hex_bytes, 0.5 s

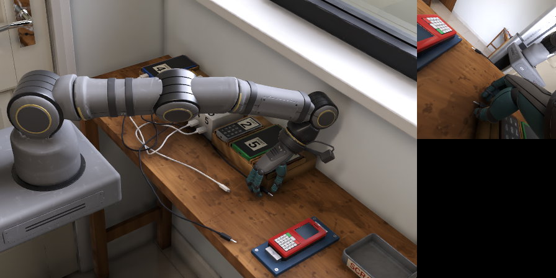R 172 877 990, -1 100 2, -94 0 -35, 25, tips 13 20 104, 17 58 105, 4 58 105. Base. Camera 1689, 3 60 80, 100 -5 0

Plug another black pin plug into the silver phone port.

7E085380E800800800AFF80080080080D80B800800800800800800800
